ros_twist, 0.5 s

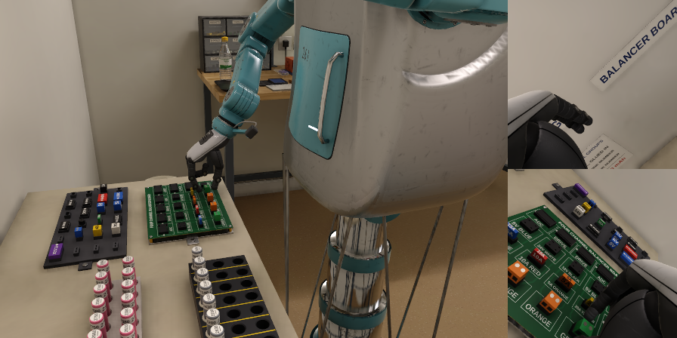R 274 -267 40, -6 2 -100, 100 0 -6, 11, tips 15 28 124, 15 65 126, 7 43 69. L 517 -36 506, 0 0 -100, -100 0 0, 96, tips 15 12 123, 21 -106 124, 4 -106 125. Base. Camera 397 654 476, -23 -89 -39, -97 25 0

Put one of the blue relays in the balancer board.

right_twist: {linear: {x: -0.001, y: 0.000, z: 0.021}, angular: {x: 0.00, y: 0.00, z: 0.00}}
right_gripper: {position: 0.011}
right_thumb: {thumb_x: 0.000, thumb_y: 0.000, thumb_z: 0.000}
right_index: {index_x: 0.000, index_y: 0.000, index_z: 0.000}
right_middle: {middle_x: -0.001, middle_y: 0.001, middle_z: 0.006}
left_twist: {linear: {x: 0.000, y: 0.000, z: 0.000}, angular: {x: 0.00, y: 0.00, z: 0.00}}
left_gripper: {position: 0.096}
left_thumb: {thumb_x: 0.000, thumb_y: 0.000, thumb_z: 0.000}
left_index: {index_x: 0.000, index_y: 0.000, index_z: 0.000}
left_middle: {middle_x: 0.000, middle_y: 0.000, middle_z: 0.000}
cmd_vel: {linear: {x: 0.000, y: 0.000}, angular: {z: 0.000}}
